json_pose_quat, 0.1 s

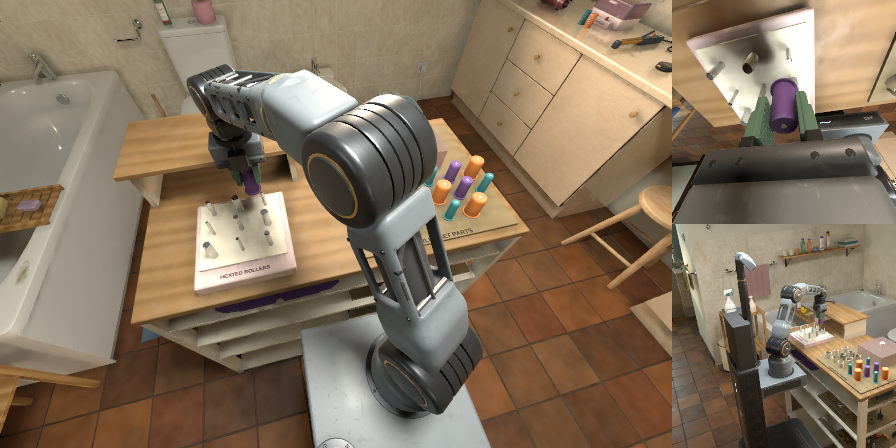R 481 252 179, 0 0 -100, 3 -100 0, 29. Base. Camera 11 152 620, 56 -12 -82, -20 -98 0
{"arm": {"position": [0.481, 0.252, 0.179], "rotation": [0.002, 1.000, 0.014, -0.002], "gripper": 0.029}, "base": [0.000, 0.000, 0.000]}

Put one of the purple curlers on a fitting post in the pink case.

{"arm": {"position": [0.492, 0.306, 0.178], "rotation": [-0.001, 1.000, 0.014, -0.001], "gripper": 0.000}}
